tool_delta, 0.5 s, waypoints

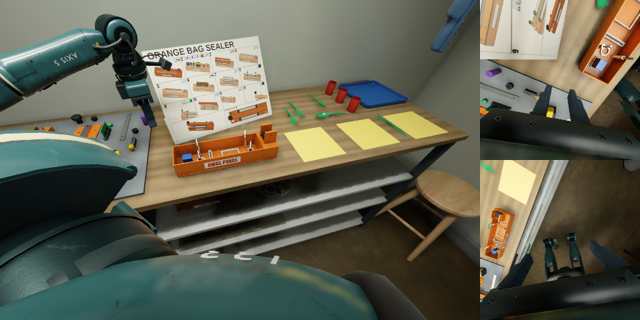R 270 48 198, 0 100 0, 82 0 -57, 110. L -259 297 455, 0 100 0, 46 0 -89, 32. Base. Head 34 46. Camera 433, 0 72 70, 100 0 0

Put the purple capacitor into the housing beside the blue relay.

R500500500 L426377499500500465500 B500500500
